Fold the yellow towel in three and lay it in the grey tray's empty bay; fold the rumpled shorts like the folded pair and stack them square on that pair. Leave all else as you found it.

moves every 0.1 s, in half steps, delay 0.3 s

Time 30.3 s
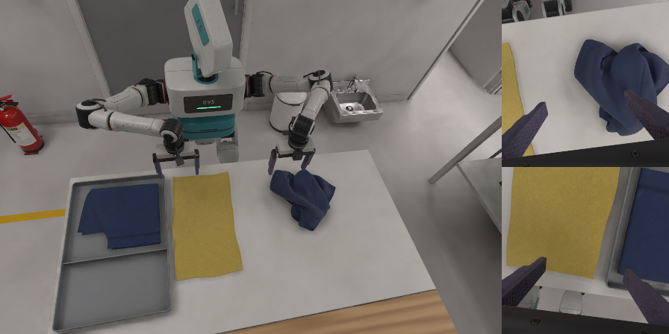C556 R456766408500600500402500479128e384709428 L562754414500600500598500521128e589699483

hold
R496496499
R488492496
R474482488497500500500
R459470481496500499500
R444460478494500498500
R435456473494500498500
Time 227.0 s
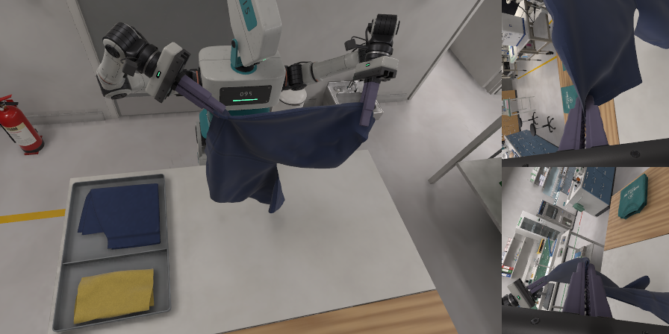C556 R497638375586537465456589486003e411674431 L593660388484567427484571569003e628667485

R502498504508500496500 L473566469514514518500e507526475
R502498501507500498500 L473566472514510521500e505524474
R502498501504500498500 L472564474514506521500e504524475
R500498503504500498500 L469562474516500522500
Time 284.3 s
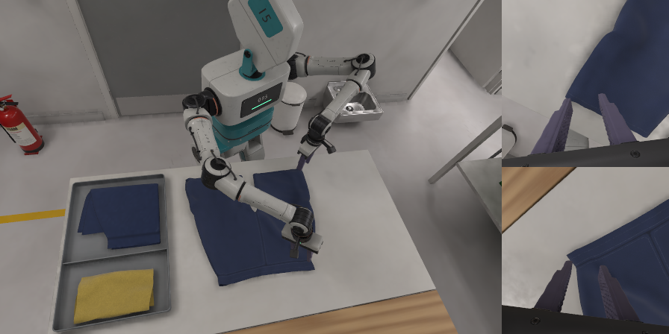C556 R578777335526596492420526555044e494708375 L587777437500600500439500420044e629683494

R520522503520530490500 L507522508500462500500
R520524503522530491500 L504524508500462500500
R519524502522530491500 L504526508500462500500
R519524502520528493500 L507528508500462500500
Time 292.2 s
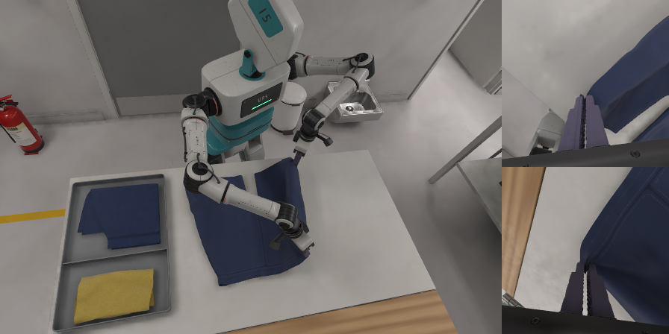C556 R579775338545588485449539576006e477707372 L574766435498600499452498412004e624679489

R460472492482486504500 L443460489498532503500
R459472491481486505500 L442462491499532502500
R457474490480486507500 L440466490499530502500
R457478490482486507500 L438470488498530503500
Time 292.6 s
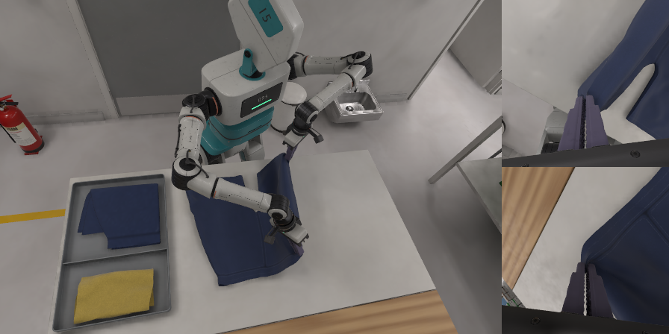C556 R571768336544587477440548564004e468703372 L563756432496600498433496425004e618675484

R457480490484486508500 L437472487498532503500
R456482489486484509500e460486510 L437474487498532503500
R456484489487484507500 L436478489498532503500
R459488491490484507500 L440484490498530503500
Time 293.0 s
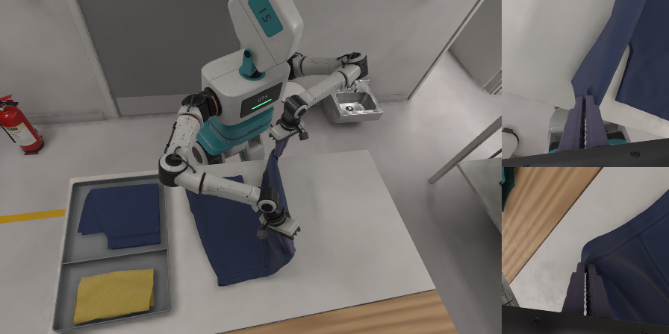C556 R561763334543585469432553551004e459701373 L550749430495600498418494443004e611673477

R463492492491486508500 L447488490499526502500
R475494493495490506500 L462492494499520502500
R485496493496494505500 L478496499499512502500
L491500498
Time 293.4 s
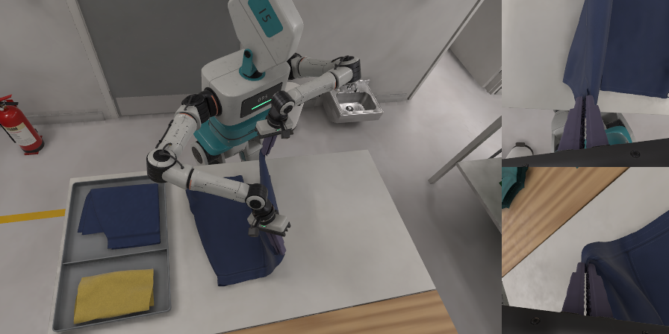C556 R552760332542584467424553537004e451700375 L536744427493600497407492463004e602673470

R500500497 L498500499
L502500501502500501500
hold
hold
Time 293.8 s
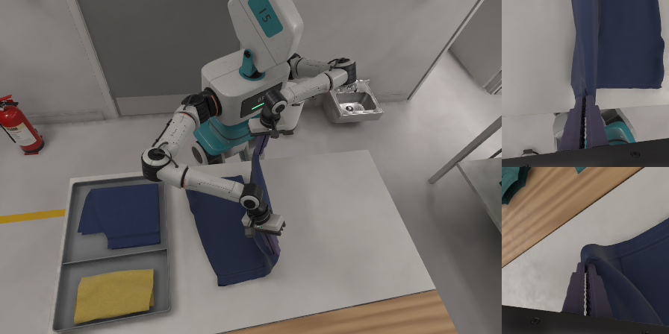C556 R549759331541585467421551533004e450700376 L532744426492600497405492471004e600674469

hold
hold
hold
hold
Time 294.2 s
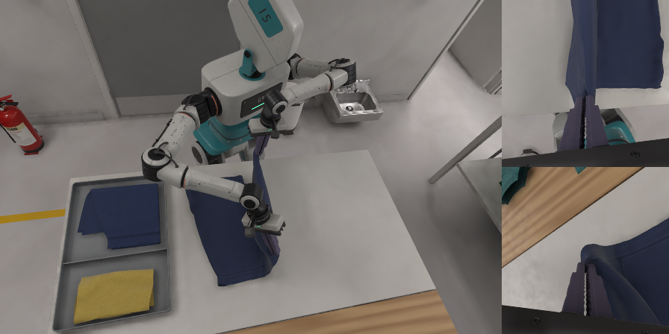C556 R549759331541585467421551533004e449700376 L532744426492600498405491471004e601674469

hold
hold
hold
hold
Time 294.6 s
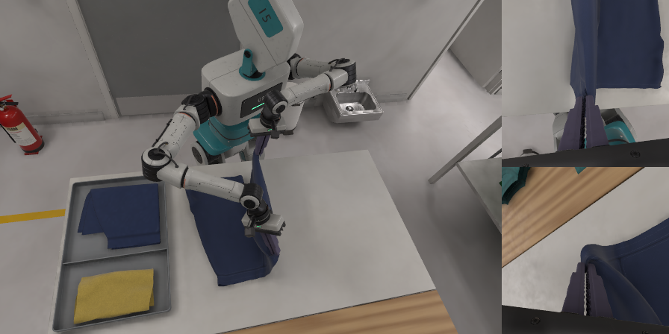C556 R549759331541585467421551533004e449700376 L532744426492600498405491471004e601674469

hold
R504500498 L502500501 B500500499
R506500499 B500500497
R506502499 L503500502 B500500495
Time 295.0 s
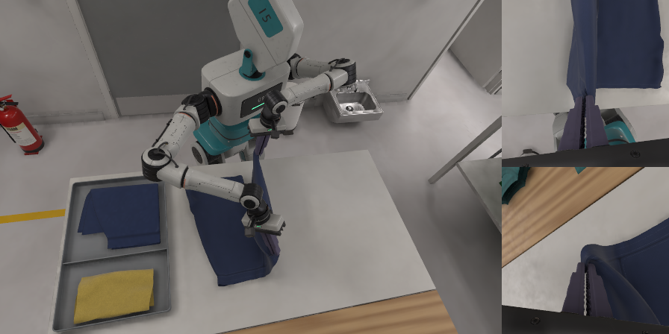C556 R549759331541585467421551533004e449700376 L532744426492600498405491471004e601674469

R508502499500498500500 L504500501500498500500 B500500494
R513500500 L506500502 B500500492
R516500502498498499500 L508500503500498500500 B499500490
R519500502498496499500 L508500503 B499500489
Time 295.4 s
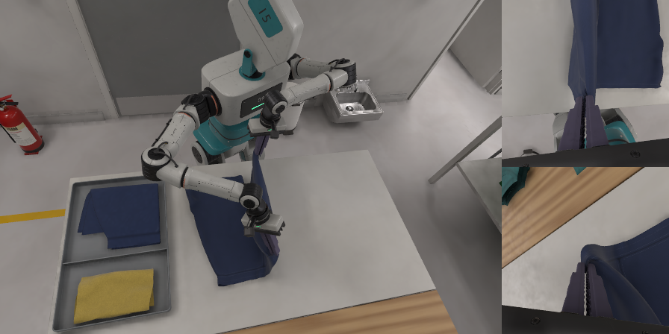C556 R548759331541585466421551534004e449700376 L532744426492600498405491471004e601674468

R523500503 L508500503503496500500 B500500488
R528500503500496500500 L512500504503496500500 B500500486
R530500503499494502500 L515500504500496500500 B499500485
R532498504500494500500 L514500505500494500500 B499500483
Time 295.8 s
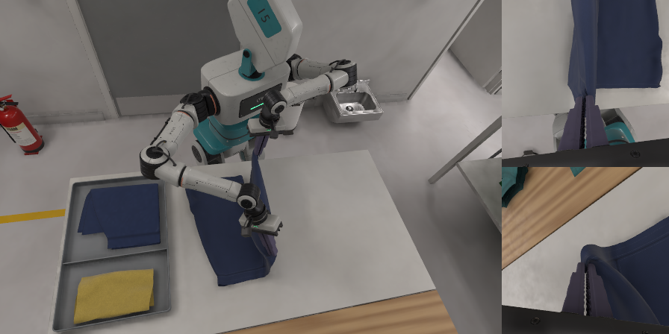C556 R546759331541585466422551534004e448699377 L531744426492600497404491473004e601674466

R535500507498494499500 L514498505500494500500 B500500482
R538502506498494499500 L516500505500494500500 B500500481
R542502507500492500500 L519500505502494501500 B499500480
R545498507500492500500 L519498505502494501500 B499500479
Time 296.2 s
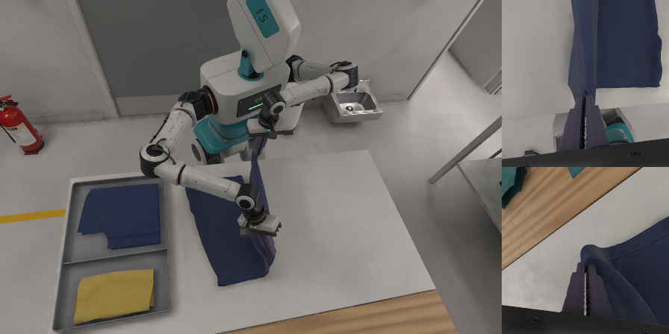C556 R545759330540585466422551536004e447699379 L530744426492600498404491473004e602673463

R545498507497492500500 L520500507501492498500 B499500479
R548500506497492500500 L521500506501492498500 B499500478
R551500509498492499500 L521500506500492500500 B499500477
R551500509500490500500e539494495 L522500507500492500500 B500500476
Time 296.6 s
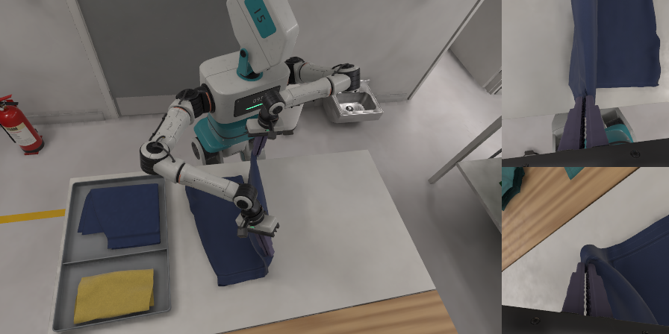C556 R544759330540585466422551536004e447699382 L530744425491600498404491474004e603673460

R554500508500490500500 L522500507500492500500 B500500476
R555498507498490499500 L524498505502492501500 B499500476
R556500510498490499500 L524498505502492501500 B499500476
R556498510497490500500 L524500508500490500500 B499500476
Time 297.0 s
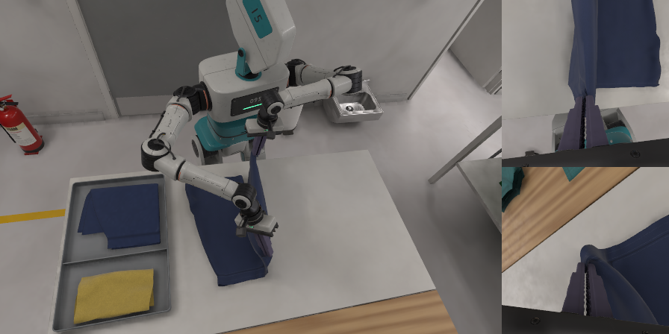C556 R543759330539585465422551536004e448698385 L529744425492600497404492474004e604673456

R556500510499490502500 L524500508501490498500 B499500476
R556500510500490500500 L525500507501492498500 B499500476
R556500510498492499500 L524500505502492501500 B499500476
R556500510498490499500 L524500505502492501500 B499500477
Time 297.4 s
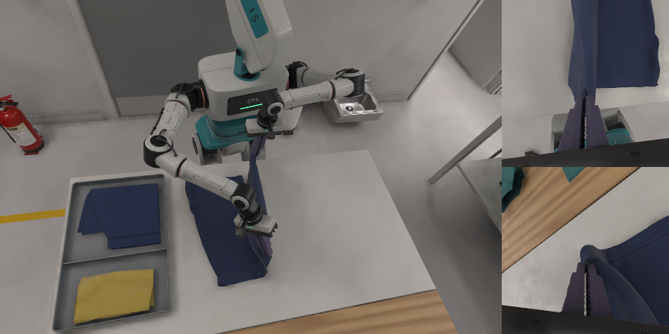C556 R542759330539585465422551536004e449699388 L529744425492600497404491474004e605672453

R556500510498490499500 L524498508500492500500 B499500477
R554500508498490499500 L524498508500492500500 B500500478
R554500508497492500500 L522500507500490500500 B500500479
R552500507499492502500 L522500504501490498500 B499500480
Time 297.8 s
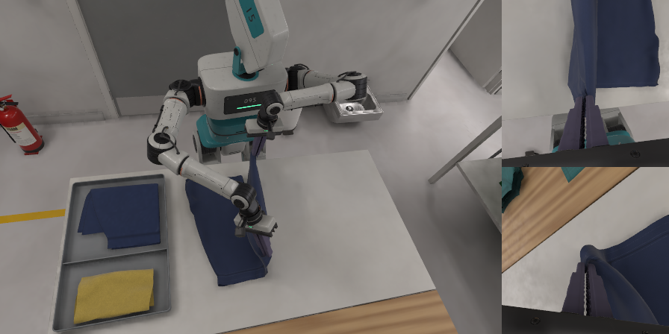C556 R542759330540585465422551537004e451700392 L529744425491600498404491475004e607673449

R550500508500492500500 L521498506501492498500 B499500480
R547498508498490499500 L520498507502494501500e518496516 B499500481
R545500507498492499500 L521500506502494501500 B500500483
R545500507500492500500 L521500506500494500500 B500500485
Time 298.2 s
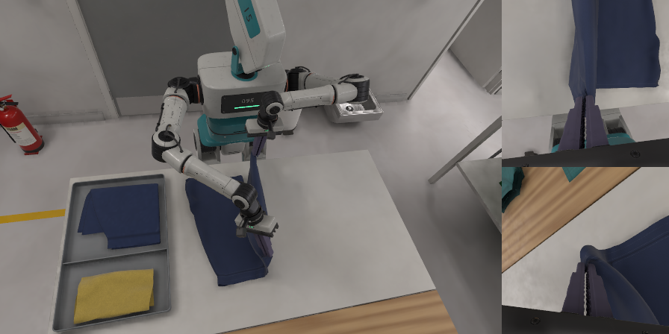C556 R543759330539585465422551537004e454701395 L530744425492600498404492474004e607672446

R542500507499492502500 L518500506500494500500 B500500486
R536500505497494500500 L515500507501494498500 B499500487
R532500504498494499500 L514500505501494498500 B499500488
R529500505498494499500 L512500504500496500500 B500500490
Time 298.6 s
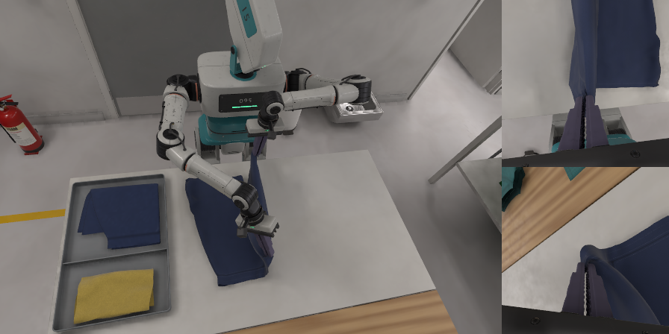C556 R544759330540585466422551536004e457702398 L530744425491600498404491474004e609672445

R526500505 L512500504502496501500 B500500492
R525498504499496502500 L510500503502496501500 B500500493
R520498503 L508498503 B500500494
R518498503498496499500 L506498502500498500500
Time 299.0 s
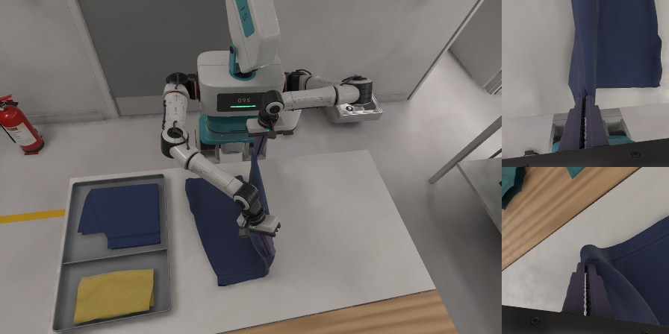C556 R545759330540585466422551535004e460703400 L531744426492600497404491473004e610672443

R514500501 L506500502 B500500498
R512500501 L506500502500498500500
R507500500500498500500 L503500502
R504500501
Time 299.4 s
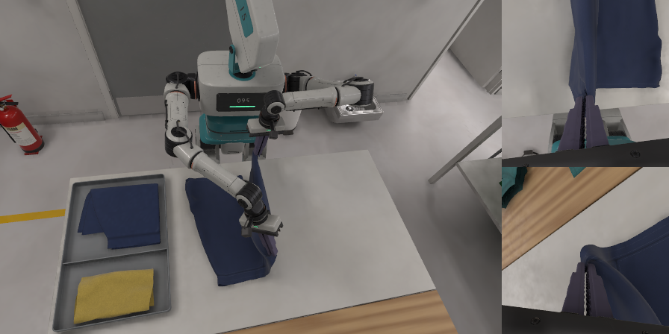C556 R547759331540585466421551535004e462704401 L531744426492600498404491472004e610672443

R503500500
hold
hold
hold
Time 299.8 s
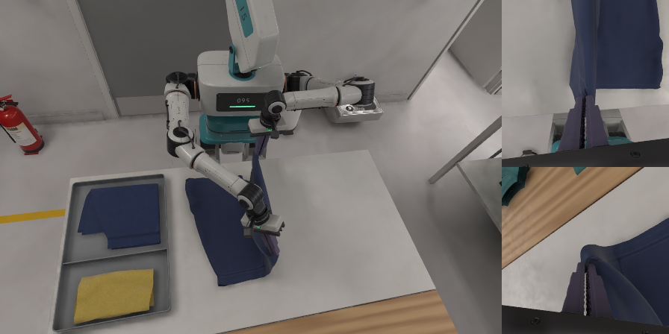C556 R549759331541585467421551534004e463704402 L532744426492600497405491471004e611672443

R500500500500500500500 L500500500500500500500
hold
hold
hold
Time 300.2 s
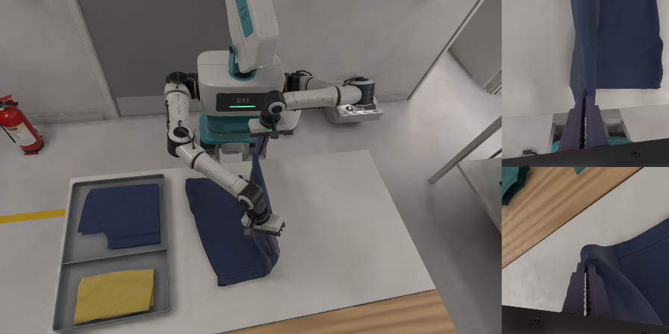C556 R549759331541585467421551534004e463704402 L532744426492600497405491471004e611672443

hold
R497498498499498502500 L494498501500504500500
R494496498496494502500 L487496500500508500500
R486492495495490504500 L476494499500516500500
R479492491492486507500 L464494498500524503500
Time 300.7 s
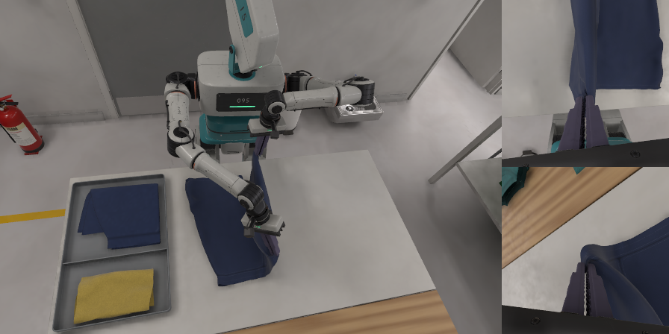C556 R548759331541585467421551534004e463704402 L531744426492600497405491472004e610672443

R470496490491484508500 L452500494499530504500
R463500489490484510500 L442504491498532503500
R456504489490484510500 L437508490496532502500
R453508489491482508500 L436512489496532502500
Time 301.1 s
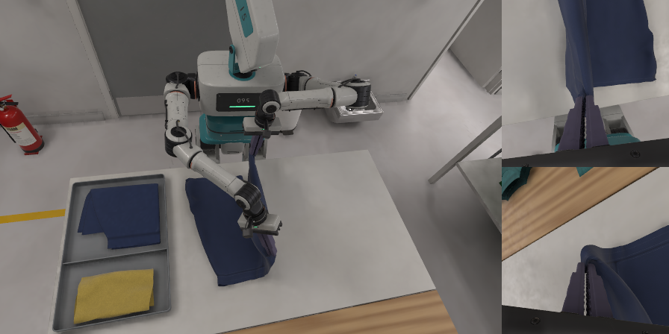C556 R544758330540585467416549524004e460703401 L524743425490599498401490487004e605673439

R456512489491482508500 L437516490498532503500
R458514488491484508500 L437518490496530505500
R458518488490484510500 L440522490496530505500
R458518488490484510500 L442524491496530505500
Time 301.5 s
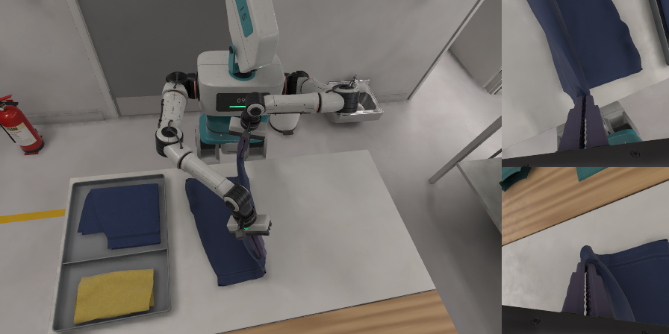C556 R535760328539586467411544510004e453704401 L511746422489599497401489511004e593674432

R458522488491484508500 L442528491496530502500
R460524490491486508500 L442530491496530502500
R462524491491484508500 L443534492495530504500
R463524489493484510500 L445536493496530505500
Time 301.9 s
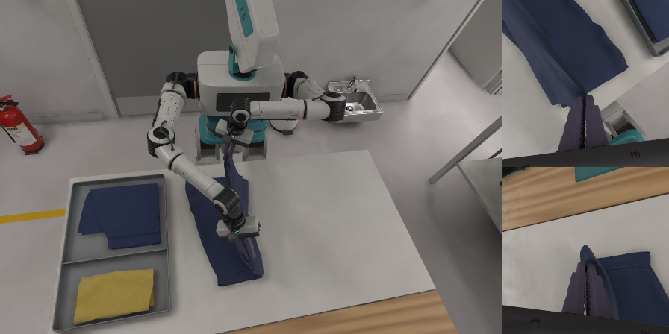C556 R526764326537586466408538498004e446706401 L499751419487599497406488532004e582679427

R466528489493484510500 L448538493496530505500
R467530490491484508500 L449540494495530504500
R467532490491484508500 L451544495495530504500
R468532489491484508500 L452546496495530504500
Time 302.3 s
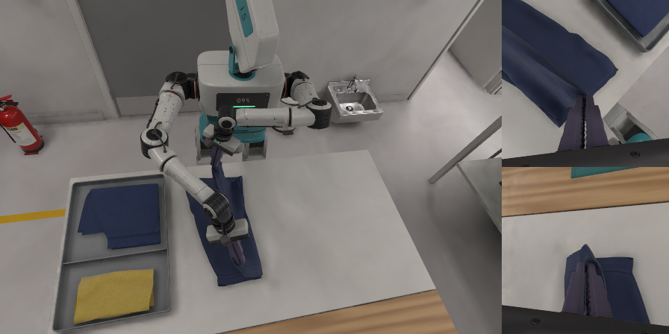C556 R518769325535587466406532486004e441708401 L487758417484599496415489552004e572684423

R471534488491484508500 L455546496495530504500
R473534489491484508500 L458548498496530505500
R477532490491486508500 L464546501496530505500
R483530492492488507500 L470542503498526503500
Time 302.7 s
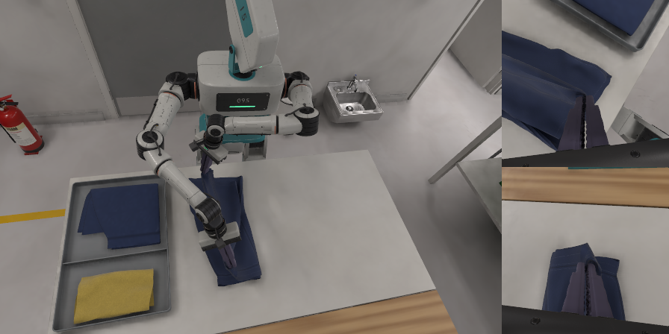C556 R511776323533588466407525473004e437711401 L478768414482598495428491569004e564691421

R489520492492490504500 L478530503499518502500
R493510492493492502500 L485518506499512502500
R498504496 L491508506500508503500
hold
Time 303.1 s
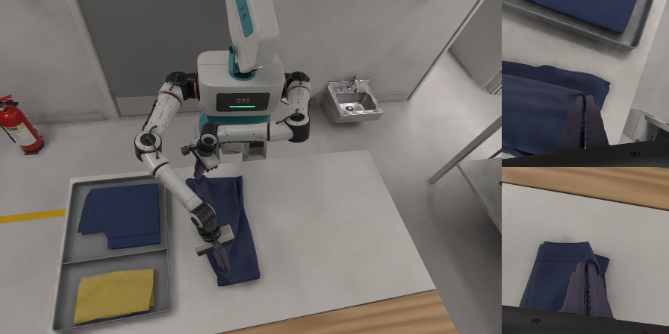C556 R507783323532588465408519465004e435714401 L472777413480598495440492580004e559697420

hold
hold
R504498495
hold
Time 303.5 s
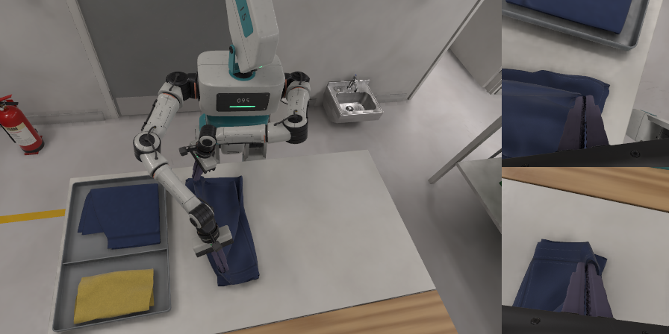C556 R506783322531588465409518463004e435715402 L471778413480598494443493582004e558698420

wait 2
R507494498 L502494507
R512488497498500499500 L507486508503500500500
R521478499 L516474509
R527468501498500499500 L522462511503498500500
R533462503498502499500 L530452513
R539460502 L536450515506498499500e538466506
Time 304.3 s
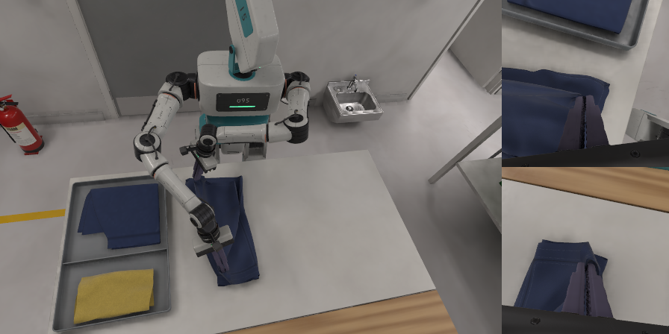C556 R508782323531588465409518463004e436714401 L472776413480598494442493581004e560696420

R540464503497502498500 L541452516506496499500e540468508
R542466504498502496500 L543454516504496498500
R542468504500502497500 L548456516504498498500
R543470503498502499500 L552458514506498499500
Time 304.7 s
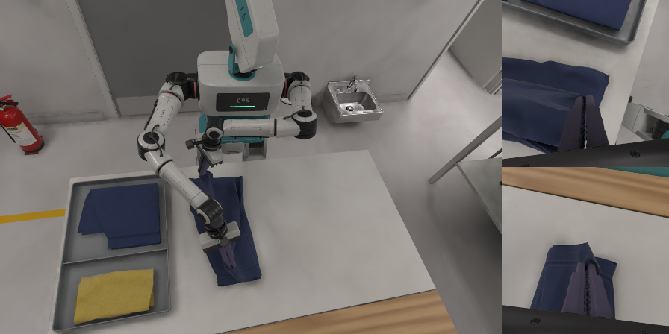C556 R514775324531588465408518465004e441710401 L479766415481598495440492580004e568689421

R545472504498502499500 L556462515506496499500
R545476504498502496500 L558464516504496498500
R545478504498502496500 L558470516504496498500
R545482504498502499500 L558476516504496498500
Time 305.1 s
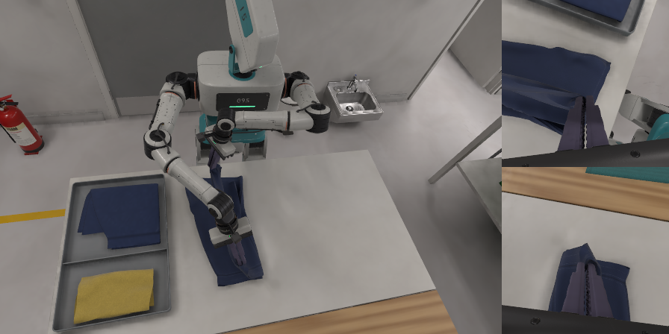C556 R523769326531588465408520467004e447707400 L490757417482598495437492578004e579684423

R545484507498502499500 L562480517504496498500
R545486507500504497500 L563480516504496498500
R545486504 L565482517504496498500
R546490505498502499500 L565488517504494498500
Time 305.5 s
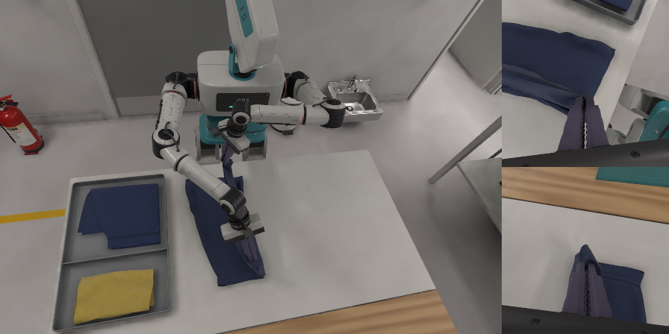C556 R532765328532588465407521469004e455705401 L503751420483598496434492575004e591682427

R548494506497504498500 L567492518504494498500
R550498508498504496500 L564496518505494496500
R548502506500502497500 L558500516505494496500
R545506507500502497500 L552504514504496498500
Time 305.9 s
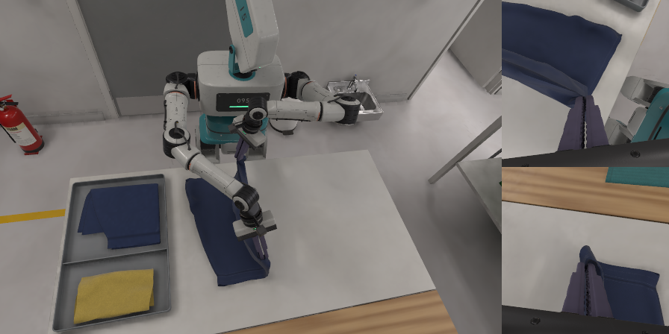C556 R542762330532588465407522471004e463705402 L517748422484599496431492572004e604682432

R533506503498502499500 L539504512504496498500
R520504500498502499500 L521502509e519498515
R508502499 L509500504
R502500497
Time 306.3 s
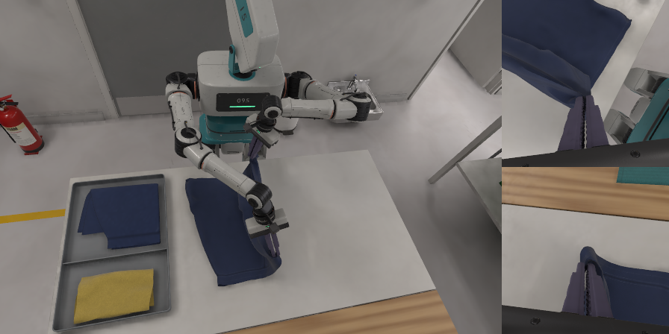C556 R552763332533587464407524474004e472706403 L528748425485599497428492569004e613684437

L500500503
hold
hold
hold
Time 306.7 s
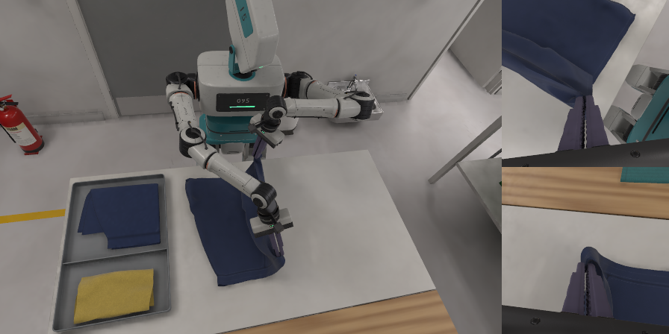C556 R553763332533587464407524474004e473706404 L530748425486599497427492568004e614683438

hold
hold
hold
hold
